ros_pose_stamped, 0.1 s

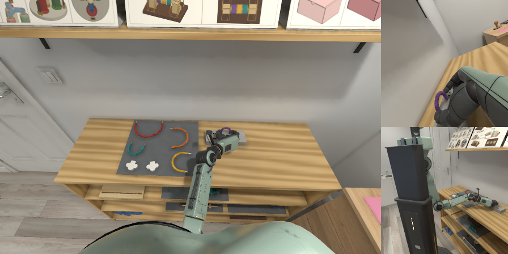R 418 -572 67, 68 -59 -42, -66 -75 -1, 33, tips 18 20 149, 19 91 150, 8 53 82, -14 50 74. Base. Head -40 49. Camera 90 -50 788, 50 -41 -76, -64 -77 0
pose: {position: {x: 0.4181, y: -0.5722, z: 0.0675}, orientation: {x: 0.789, y: -0.299, z: 0.503, w: 0.186}}
gripper: {position: 0.0328}
thumb: {thumb_x: 0.0178, thumb_y: 0.0200, thumb_z: 0.1487}
index: {index_x: 0.0193, index_y: 0.0912, index_z: 0.1498}
middle: {middle_x: 0.0083, middle_y: 0.0526, middle_z: 0.0824}
ring: {ring_x: -0.0136, ring_y: 0.0496, ring_z: 0.0737}
base: {forward: 0.0000, left: 0.0000, turn_left: 0.000}
head: {pan: -0.690, tilt: 0.860}

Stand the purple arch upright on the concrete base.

pose: {position: {x: 0.4181, y: -0.5723, z: 0.0640}, orientation: {x: 0.789, y: -0.299, z: 0.503, w: 0.186}}
gripper: {position: 0.0181}
thumb: {thumb_x: 0.0183, thumb_y: 0.0235, thumb_z: 0.1487}
index: {index_x: 0.0198, index_y: 0.0877, index_z: 0.1498}
middle: {middle_x: 0.0083, middle_y: 0.0526, middle_z: 0.0823}
ring: {ring_x: -0.0136, ring_y: 0.0491, ring_z: 0.0744}
